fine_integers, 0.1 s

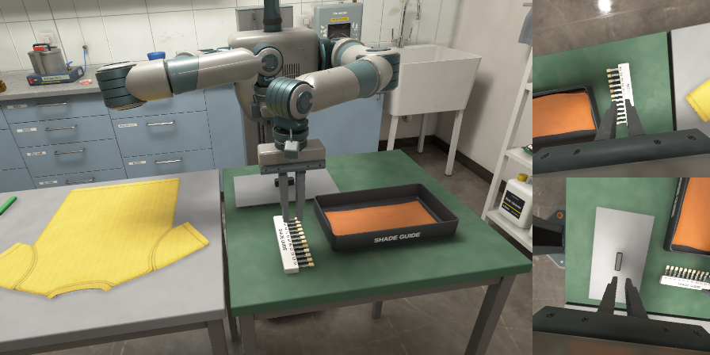R 470 -98 110, 0 0 -100, 100 -5 0, 18. L 702 -97 81, 0 0 -100, -7 -100 0, 18. Base. Camera 1315 -240 524, -87 13 -48, 17 98 -5
47031,-9814,10980,-22740,-21670,-49,1831,70181,-9700,8083,-31376,1053,21,1836,0,0,0

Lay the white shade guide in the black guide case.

47039,-9787,10985,-22747,-21676,-39,1831,70213,-9702,7532,-31406,1052,-9,1836,-10,-1,-1
